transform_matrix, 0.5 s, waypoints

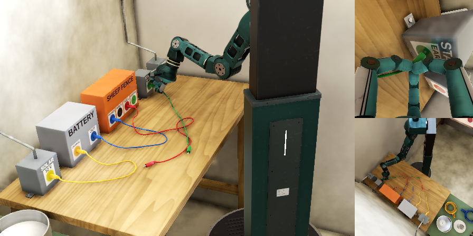R 488 369 51, 49 47 -73, 86 -14 49, 2, tips 0 -11 137, 4 2 133, -10 6 137. Base. Camera -1497 537 983, 87 -11 -49, -16 -98 -6
matrix: -0.125 0.860 0.494 0.488 0.872 -0.143 0.469 0.369 0.474 0.489 -0.732 0.051; gripper: 0.002; thumb: 0.000 -0.011 0.137; index: 0.004 0.002 0.133; middle: -0.010 0.006 0.137
base: 0.000 0.000 0.000

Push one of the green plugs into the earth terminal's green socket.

matrix: -0.137 0.856 0.499 0.499 0.867 -0.140 0.478 0.385 0.479 0.498 -0.723 0.054; gripper: 0.000; thumb: 0.000 -0.002 0.131; index: -0.001 0.000 0.129; middle: 0.002 -0.001 0.129
base: 0.000 0.000 0.001
